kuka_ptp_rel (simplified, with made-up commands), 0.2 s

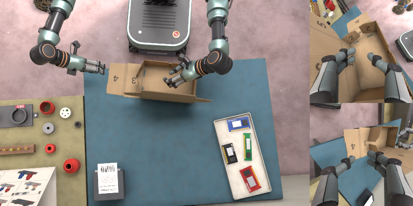R joints 39 15 66 56 -105 -82, 605 -214 979, 2 67 -74, 3 74 67, 28, tips 0 -23 146, 12 22 147, -12 22 147. L joints 35 0 74 44 -99 -18, 609 72 976, 8 -68 -73, -86 33 -40, 28, tips 0 23 145, 12 -21 147, -12 -22 147. Torso joints 767. Base. Camera 900 33 2161, -15 -1 -99, -7 100 0

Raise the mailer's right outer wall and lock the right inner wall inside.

R: PTP_REL {A1 -0.05, A2 0.47, A3 -0.24, A4 0.56, A5 0.05, A6 -0.31}
R: GRIP(27.3)
L: PTP_REL {A1 -0.01, A2 -0.50, A3 0.22, A4 -0.65, A5 -0.09, A6 0.18}
L: GRIP(28.0)
SET_base({forward -0.1, left 1.8, turn_left -0.03})
